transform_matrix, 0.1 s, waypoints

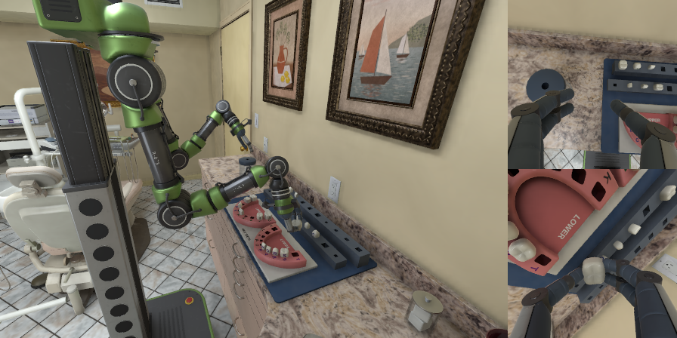R 529 -310 132, 52 11 -85, 53 73 42, 24, tips 0 -19 144, 12 22 146, -12 22 146. L 550 219 267, 50 0 -87, -2 -100 -1, 52, tips 0 35 145, 12 -34 147, -12 -34 147. Base. Camera 108 -921 634, 35 86 -37, 93 -38 1
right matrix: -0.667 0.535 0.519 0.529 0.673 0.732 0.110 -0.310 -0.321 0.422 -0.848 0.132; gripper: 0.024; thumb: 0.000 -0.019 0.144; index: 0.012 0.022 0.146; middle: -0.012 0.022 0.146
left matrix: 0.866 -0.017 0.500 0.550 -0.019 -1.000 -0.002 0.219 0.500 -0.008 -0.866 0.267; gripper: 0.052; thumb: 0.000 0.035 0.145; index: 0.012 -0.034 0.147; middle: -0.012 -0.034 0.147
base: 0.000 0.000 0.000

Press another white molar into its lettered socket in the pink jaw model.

right matrix: -0.960 0.231 0.157 0.502 0.234 0.972 0.000 -0.359 -0.153 0.037 -0.988 0.127; gripper: 0.010; thumb: 0.000 0.003 0.134; index: 0.012 0.000 0.138; middle: -0.012 0.001 0.139
left matrix: 0.866 -0.017 0.500 0.549 -0.018 -1.000 -0.002 0.220 0.500 -0.007 -0.866 0.267; thumb: 0.000 0.036 0.145; index: 0.012 -0.034 0.146; middle: -0.012 -0.034 0.146
